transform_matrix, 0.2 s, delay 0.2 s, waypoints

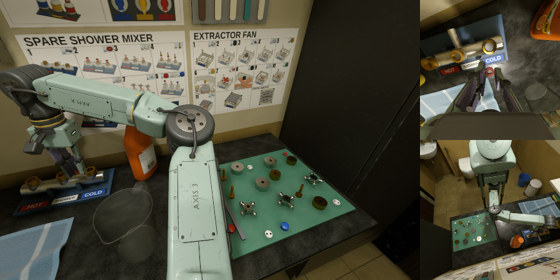R 711 265 124, 0 0 -100, -22 -98 0, 18. Base. Head -13 34. Camera 242 -21 489, 80 -19 -57, -23 -97 0
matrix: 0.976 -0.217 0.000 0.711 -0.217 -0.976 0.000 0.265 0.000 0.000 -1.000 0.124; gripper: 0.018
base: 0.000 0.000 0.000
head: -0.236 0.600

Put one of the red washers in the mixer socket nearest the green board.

matrix: 0.974 -0.226 0.000 0.727 -0.226 -0.974 0.002 0.262 0.000 -0.002 -1.000 0.118; gripper: 0.016
base: -0.001 0.000 0.000
head: -0.233 0.600
